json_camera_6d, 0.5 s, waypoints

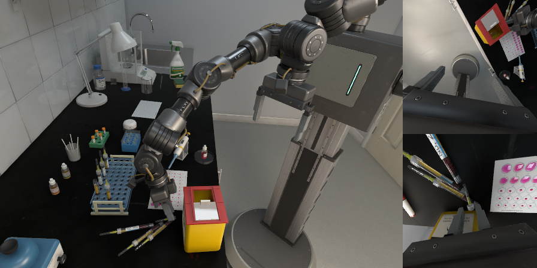R -100 255 801, 25 89 38, -11 -37 92, 26. L 192 -23 636, -9 83 55, -71 -44 55, 110. Camera 705, 9 -83 -55
{"right": {"position": [-0.100, 0.255, 0.801], "rotation": [-0.961, 0.276, -0.004, -0.109, -0.367, 0.924], "gripper": 0.026}, "left": {"position": [0.192, -0.023, 0.636], "rotation": [-0.697, 0.347, -0.628, -0.712, -0.440, 0.547], "gripper": 0.110}}

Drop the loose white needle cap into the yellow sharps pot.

{"right": {"position": [-0.099, 0.268, 0.808], "rotation": [-0.963, 0.271, 0.002, -0.101, -0.365, 0.925], "gripper": 0.026}, "left": {"position": [0.192, -0.023, 0.636], "rotation": [-0.696, 0.347, -0.628, -0.712, -0.440, 0.547], "gripper": 0.110}}
